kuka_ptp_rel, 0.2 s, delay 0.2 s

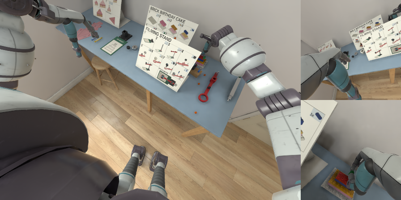R joints 79 28 -63 69 32 -60 55, 948 -176 95, 6 7 -100, 98 -20 5, 2, tips 24 42 133, 27 72 135, 9 56 79. L joints 16 57 30 136 62 -96 24, 493 449 347, 0 0 -100, -100 0 0, 119, tips 21 14 152, 30 -130 154, 6 -130 154. Torso joints 495. Base. Camera 163 19 678, 39 13 -91, 31 -95 0

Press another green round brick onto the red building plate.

R: PTP_REL {A1 -0.59, A2 -0.31, A3 0.02, A4 -0.79, A5 -0.47, A6 0.91, A7 0.02}
R: GRIP(0.0)
L: PTP_REL {A1 0.00, A2 0.00, A3 0.03, A4 0.06, A5 0.01, A6 -0.03, A7 0.04}
